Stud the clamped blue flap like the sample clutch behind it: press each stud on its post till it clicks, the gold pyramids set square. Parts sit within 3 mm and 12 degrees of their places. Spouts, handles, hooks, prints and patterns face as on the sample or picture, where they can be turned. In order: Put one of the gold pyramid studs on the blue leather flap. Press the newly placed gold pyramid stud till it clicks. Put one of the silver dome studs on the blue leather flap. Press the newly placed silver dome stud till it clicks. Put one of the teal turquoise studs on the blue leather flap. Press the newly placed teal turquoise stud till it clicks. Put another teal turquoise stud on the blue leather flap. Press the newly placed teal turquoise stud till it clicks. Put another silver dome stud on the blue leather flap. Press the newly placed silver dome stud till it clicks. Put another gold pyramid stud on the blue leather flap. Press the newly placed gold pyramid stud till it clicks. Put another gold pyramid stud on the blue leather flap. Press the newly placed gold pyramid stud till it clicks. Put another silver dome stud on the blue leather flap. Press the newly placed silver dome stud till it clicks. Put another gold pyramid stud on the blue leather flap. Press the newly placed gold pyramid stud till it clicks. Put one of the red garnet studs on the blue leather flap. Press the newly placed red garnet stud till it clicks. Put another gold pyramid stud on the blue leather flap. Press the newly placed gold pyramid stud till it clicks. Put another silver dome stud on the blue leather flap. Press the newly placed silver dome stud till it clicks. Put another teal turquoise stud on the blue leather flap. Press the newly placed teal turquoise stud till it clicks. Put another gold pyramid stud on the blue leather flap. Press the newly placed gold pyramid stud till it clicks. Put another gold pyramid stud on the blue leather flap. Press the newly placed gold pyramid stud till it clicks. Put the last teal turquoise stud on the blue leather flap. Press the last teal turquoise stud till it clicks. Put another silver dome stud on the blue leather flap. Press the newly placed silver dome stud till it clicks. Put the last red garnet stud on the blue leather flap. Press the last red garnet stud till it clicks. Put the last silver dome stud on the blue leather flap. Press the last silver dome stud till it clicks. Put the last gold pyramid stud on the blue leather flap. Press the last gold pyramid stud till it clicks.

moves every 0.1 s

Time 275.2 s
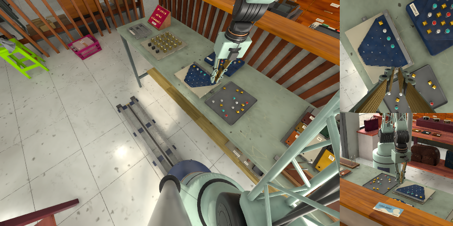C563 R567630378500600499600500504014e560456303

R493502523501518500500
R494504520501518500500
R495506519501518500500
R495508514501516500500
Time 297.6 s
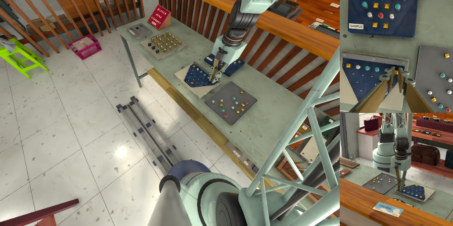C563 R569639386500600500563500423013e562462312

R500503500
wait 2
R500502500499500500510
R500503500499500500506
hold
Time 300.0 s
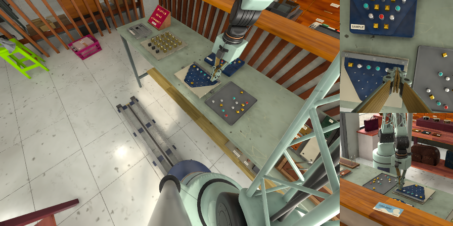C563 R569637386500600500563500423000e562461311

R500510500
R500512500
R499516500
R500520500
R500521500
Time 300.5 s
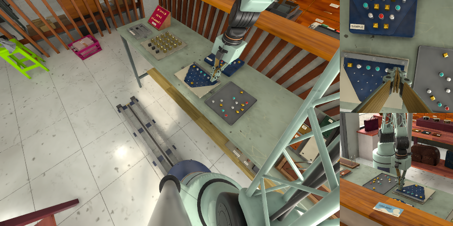C563 R569638386500600500563500423000e562462313

hold
hold
R499505500
R500491498500500500516
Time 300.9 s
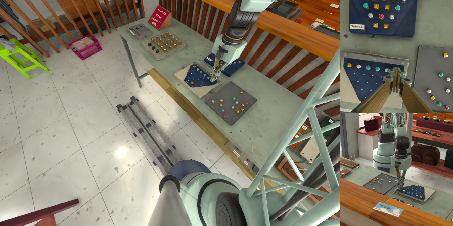C563 R569638386500600500563500423000e561462311

R505483491500497500500
R513482483500494500500
R521488474500491500500
R526491466500490500500
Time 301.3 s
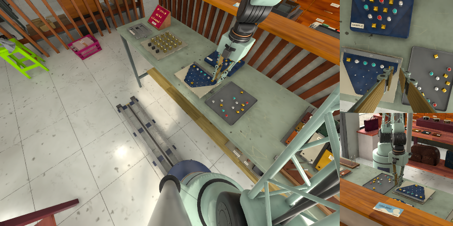C563 R574631379500600500570500428022e564456303

R529495460500490500500
R531498458499490500500
R532500458499489499500
R531502459498489499500
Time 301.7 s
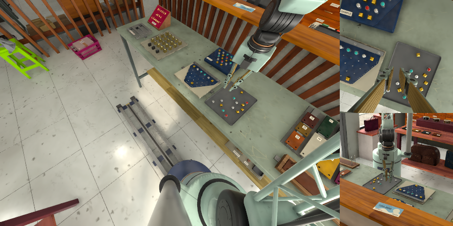C563 R588630361499600502580502441022e571451292

R528505462498490499500
R525507467498490499500
R519510474498491498500
R513512482498493498500
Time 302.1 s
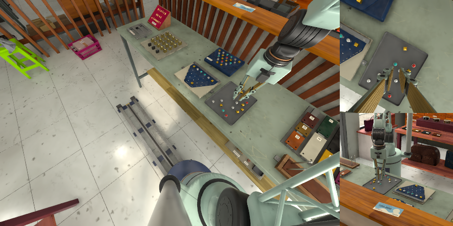C563 R599633347499600501588502453022e577449286

R506511491498496499500
R503509497
R500506500
hold
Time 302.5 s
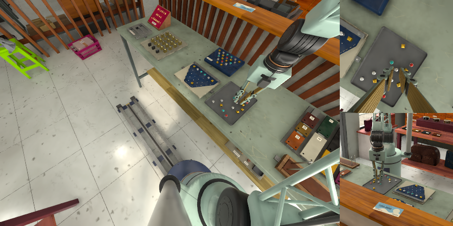C563 R600637344499600500590501456022e579451289

hold
hold
R500506501
R500511501
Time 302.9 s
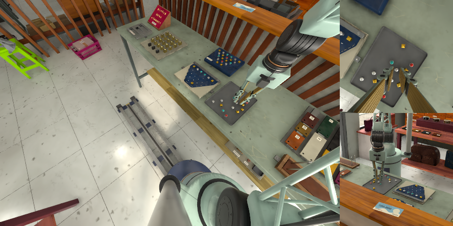C563 R600638345500600500590500456022e579451290

R501511500
R500508499
R500506500
hold
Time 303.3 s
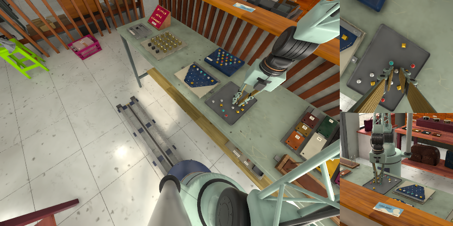C563 R600642344500600499590500456022e581453293

R500501500
R500500500501500500478
hold
hold
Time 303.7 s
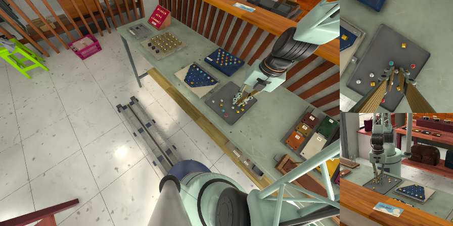C563 R600642344500600500590500456015e581453293

hold
hold
hold
R500491500
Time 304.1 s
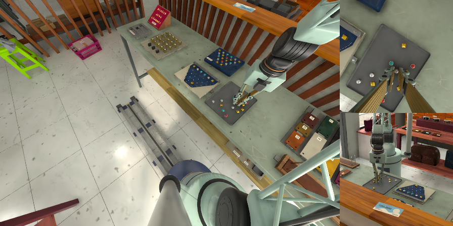C563 R600642344500600500590500456014e581453293

R499481502
R493476508499502500500
R486478517499504500500
R476483526499505500500
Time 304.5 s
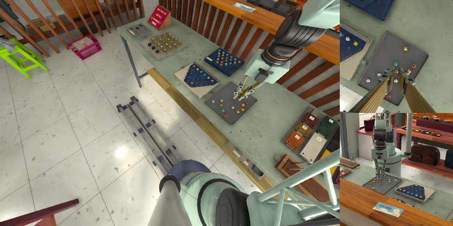C563 R596632350501600500588499453014e576450287

R469488534500506500500
R464494538500506501500
R462498540501507501500
R462501541502507502500
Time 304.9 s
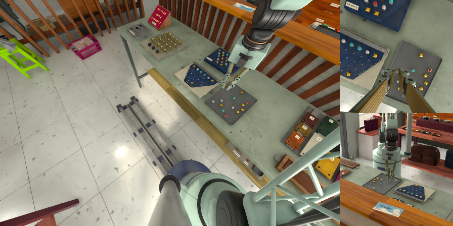C563 R582629364502600498584497445014e567452294

R462501541502506502500
R463501541502506502500
R462501541502507502500
R462501541501507502500
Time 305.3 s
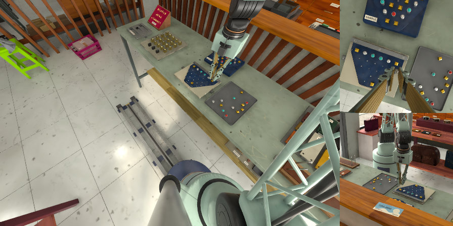C563 R564629383502600499577498436014e559457304

R462501541501507502500
R462502541502507501500
R463503541502507501500
R466506538502506501500
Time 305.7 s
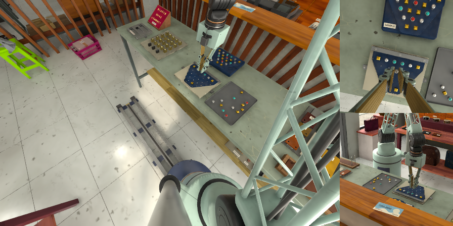C563 R550629399502600498570498429014e550463315

R470508532502506502500
R477509525502506502500
R484511518502505501500
R492512509502503501500
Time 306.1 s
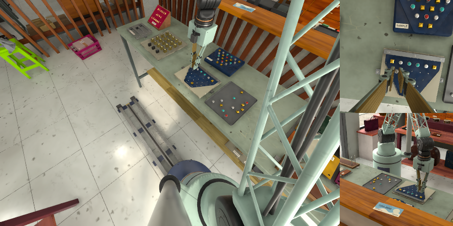C563 R538634410501600499564498423014e545470323

R498511503
hold
R500502500
hold
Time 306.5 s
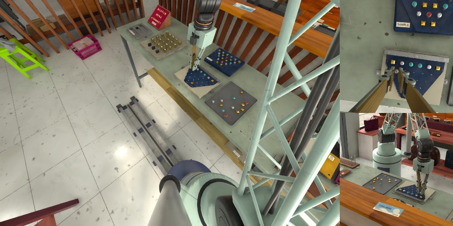C563 R538636411500600500563500423014e545471324

hold
R500503500
R500505500
R500506500
R500505499
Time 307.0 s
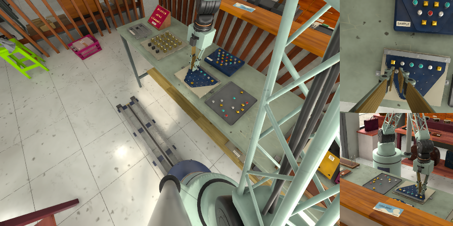C563 R538638411500600500563500423014e544472325

R500505499
R500505500
hold
R500502500
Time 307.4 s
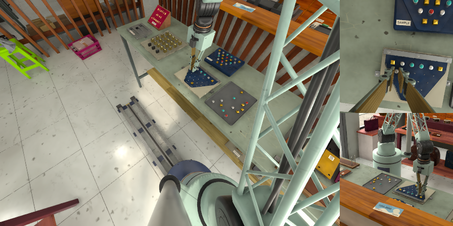C563 R538639410500600500563500423014e544472326

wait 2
R500502500500500500510
R500502500500500500507
hold
R500502500
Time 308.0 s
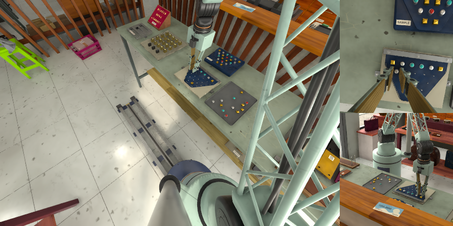C563 R538640410500600500563500423023e544473326

R500497500
R500491500
R501490500
R501494501
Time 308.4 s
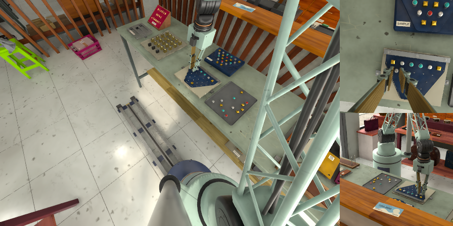C563 R538637411500600501563500423021e545471325

hold
hold
R501500500
R501500500500500500479
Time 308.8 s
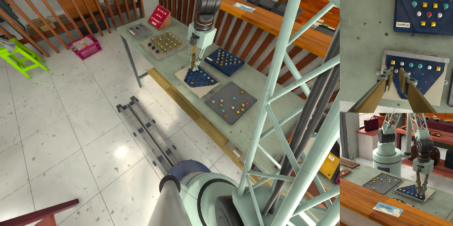C563 R539636411500600500563500423021e545471324

hold
hold
hold
hold
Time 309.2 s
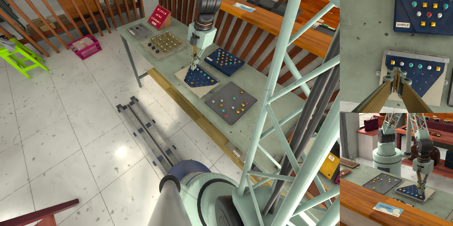C563 R539636411500600500563500423000e545471324

hold
R500502500
R500506500
R500509500
R500511500
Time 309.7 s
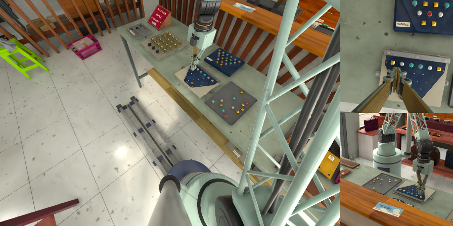C563 R539638411500600501563500423000e545472325

R500517500
R500521500499500500500
R500522500
R500523500
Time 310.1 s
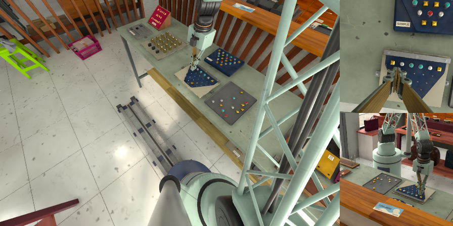C563 R539638411500600500563500423000e545473326

hold
hold
R500507500
R501492499499500500516
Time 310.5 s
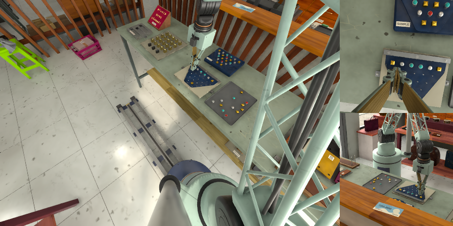C563 R539638411500600500563500423000e545472325

R508484494500499500500
R518481489501497500500
R529486482500496500500
R537491476500496500500
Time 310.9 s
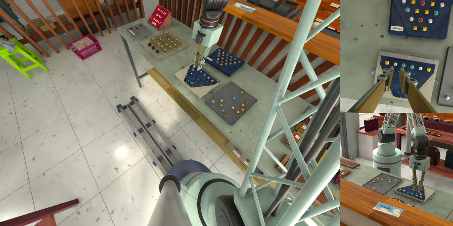C563 R544632407500600500566500425022e549467319

R542495473500496500500
R544498471499496500500
R544499472499496499500
R545499471499496499500
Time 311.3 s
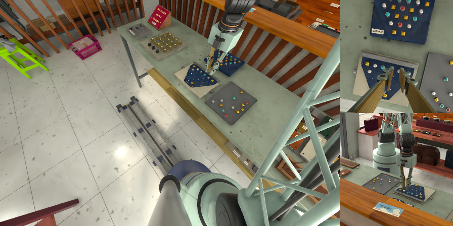C563 R565630394499600501571501429022e559461311

R545499470499496499500
R545501470498496499500
R545500471498495498500
R545500472499495498500
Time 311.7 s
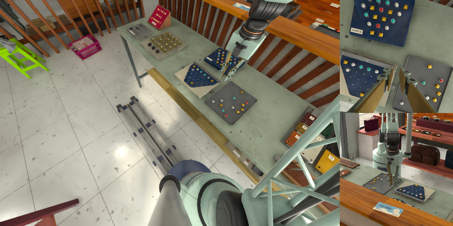C563 R585630382499600501575502434022e570457304

R545501470499496498500
R545503471499496498500
R540505474498496499500
R535507478498496499500
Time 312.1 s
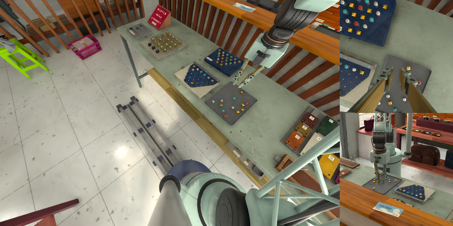C563 R604631370498600501580502439022e580456298

R527510483499496498500
R519511488499497498500
R510511494
R503510498
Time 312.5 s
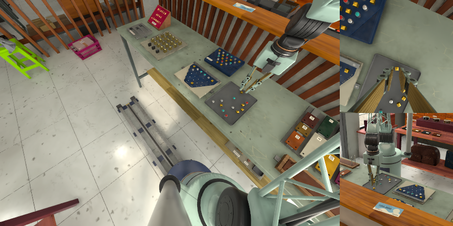C563 R613636364499600501582501443022e586457298

hold
hold
R500500500
hold
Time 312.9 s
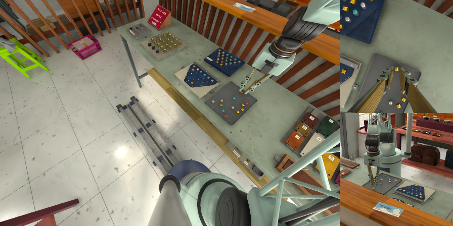C563 R613637364500600500582500443022e586458299

hold
hold
R500506500
R500511500
R500512501
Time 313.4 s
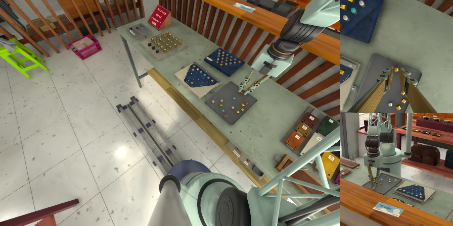C563 R613639364500600500582500443022e587459301

R499508500
R500505500
R500503500
hold
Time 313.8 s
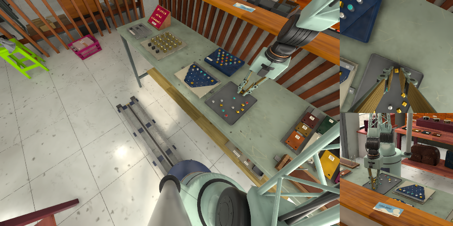C563 R613642364500600500582500443022e587460303

R500501500500500500478
hold
hold
hold
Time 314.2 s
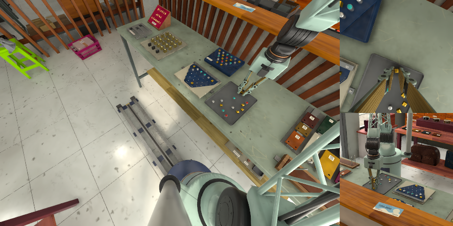C563 R613642364500600500582500443014e587460303

hold
hold
hold
hold
R500490500
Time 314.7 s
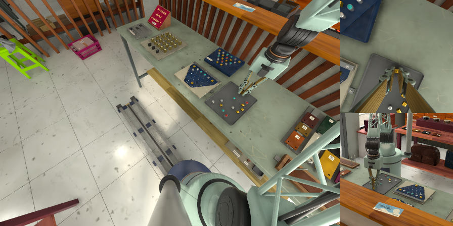C563 R613642364500600500582500443013e587460303

R498480501
R490476505500501500500
R481479511500503500500
R469483519499504500500
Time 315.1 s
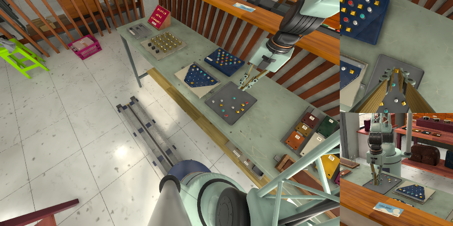C563 R607632367500600500580500440013e582456298

R460487524500504500500
R454494528500504500500
R452498528501505501500
R452500529501505502500
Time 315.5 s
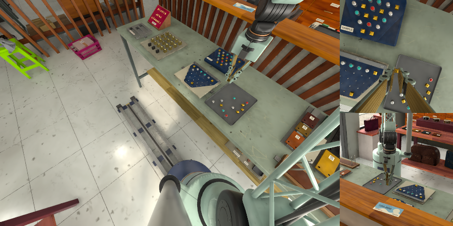C563 R587629379502600499576498435013e571456302

R452500528501505503500
R451501529501505502500
R451502529501504502500
R451502529501504502500
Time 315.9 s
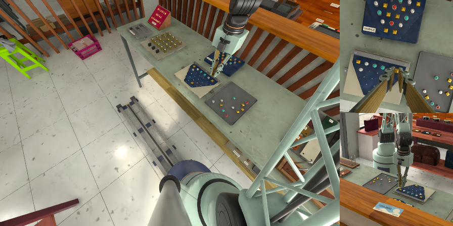C563 R566629391502600499571498429013e560460309

R452502529501505502500
R456505526501505502500
R462507523502505502500
R471510517502504502500
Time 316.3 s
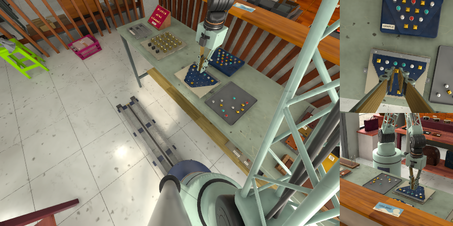C563 R547632401502600499565498424013e550465317

R480510512501503502500
R490511506501502502500
R498510502
R501506500
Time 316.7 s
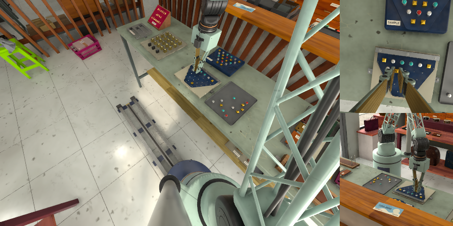C563 R543636404500600500563499423013e547468321

hold
hold
hold
R500503500
R500505499
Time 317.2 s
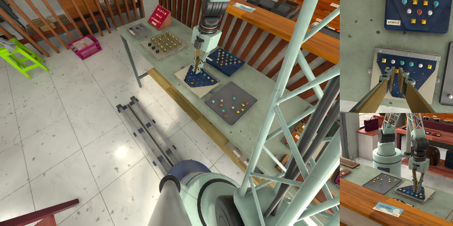C563 R544637404500600500563500423013e547468321

R500506499
R500505500
R500506500
R500505500
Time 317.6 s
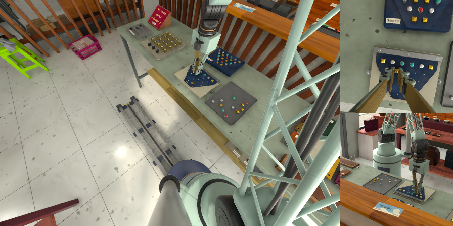C563 R544639404500600500563500423013e547469322

R500503500
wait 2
R500502500500500500510
R500502500500500500506
hold
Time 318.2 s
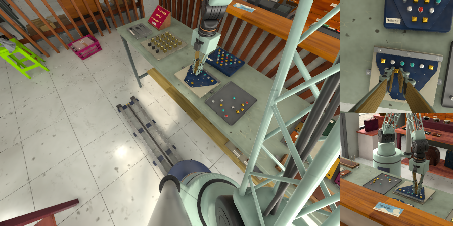C563 R544639404500600500563500423014e547469322

hold
R500499500
R500493500
R500488500
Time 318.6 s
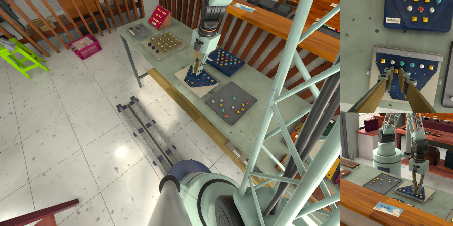C563 R544639403500600500563500423019e547469322

R501490501
R502497502
R502500501
hold
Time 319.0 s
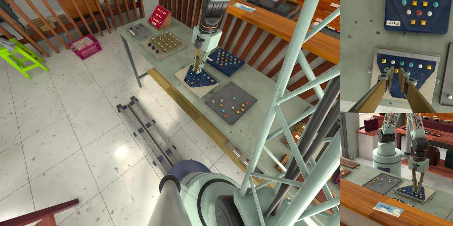C563 R544636404500600500563500423019e548468321

hold
R500500500500500500481
hold
hold
hold
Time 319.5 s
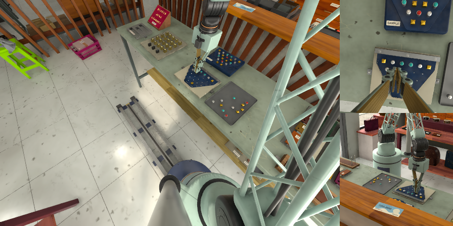C563 R544636404500600500563500423000e548468321

hold
hold
R500502500
R500506500
